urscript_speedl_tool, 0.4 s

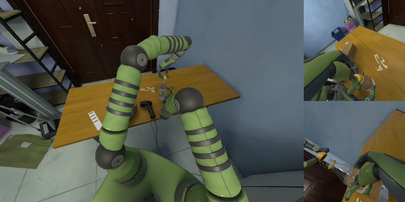R 87 611 637, -45 0 89, 89 0 45, 64, tips 15 0 146, 23 79 144, 6 80 144. L 103 478 637, 8 100 1, 98 -8 18, 27, tips 15 -21 147, 23 -63 144, 6 -63 144. Camera 1473, 0 77 63, 100 0 0

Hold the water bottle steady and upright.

speedl(in_tool([0.000, 0.000, 0.000, 0.00, 0.00, 0.00]), a=5) # right
rq_move(148) # right
set_thumb([0.000, 0.000, 0.000]) # right
set_index([0.000, 0.000, 0.000]) # right
set_middle([0.000, 0.000, 0.000]) # right
speedl(in_tool([0.000, -0.006, 0.009, 0.01, 0.01, -0.04]), a=5) # left
rq_move(229) # left
set_thumb([0.000, 0.003, 0.000]) # left
set_index([0.000, 0.000, 0.000]) # left
set_middle([0.000, -0.002, 0.001]) # left
